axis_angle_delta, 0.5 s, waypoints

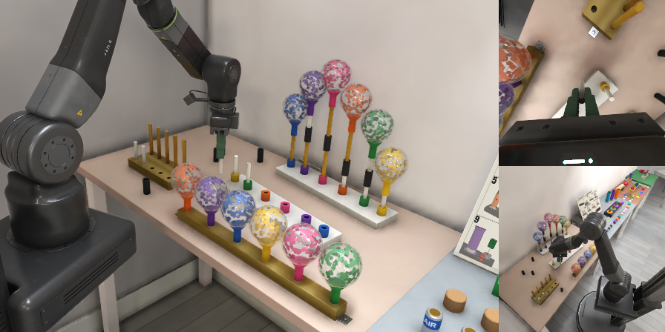R 522 -147 139, 0 1 -100, 94 34 0, 10. Base. Camera -518 -669 661, 83 35 -43, 41 -91 4

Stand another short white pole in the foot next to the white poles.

position: 1.1 -12.6 -0.2; rotation: -0.98 -0.17 -0.03 0.3; gripper: 0.0
base: 0.0 0.0 0.0
